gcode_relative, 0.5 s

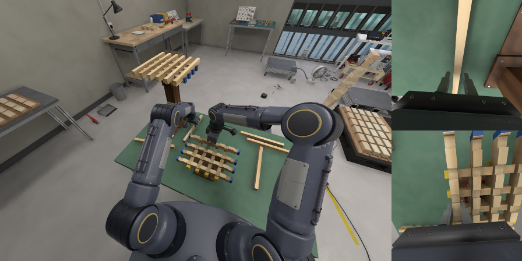R 481 3 174, 0 0 -100, -98 21 0, 17. L 709 164 50, 30 -9 -95, 28 96 0, 30. Base. Camera 51 15 771, 64 13 -76, 20 -98 0

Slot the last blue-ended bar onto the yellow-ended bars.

T1 G91 G1 X-0.6 Y-1.0 Z0.0 A0.0 B0.0 C0.0 S0.2
T2 G91 G1 X-0.1 Y-1.2 Z-0.3
